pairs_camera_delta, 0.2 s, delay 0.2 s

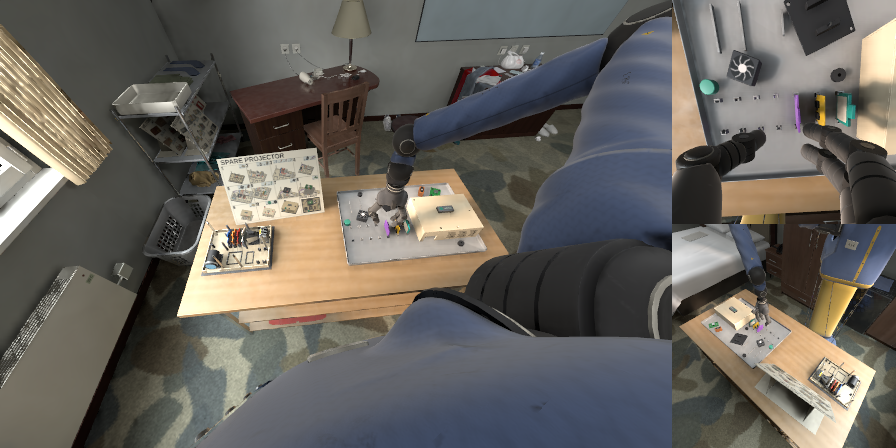R 205 -17 926, 0 60 80, 100 3 -2, 46, tips 0 -35 177, 15 34 179, -15 34 179. Base. Head -26 53. Camera 1646, 0 -60 -80

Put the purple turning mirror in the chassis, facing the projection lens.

position x=+29 y=-3 z=+5 rotation rx=+0.2 ry=-4.0 rz=-6.1 grip=+1 thumb thumb_x=+0 thumb_y=+0 thumb_z=+0 index index_x=+0 index_y=+0 index_z=+0 middle middle_x=+0 middle_y=+0 middle_z=+0 | base forward=+0 left=+0 turn_left=+0.0
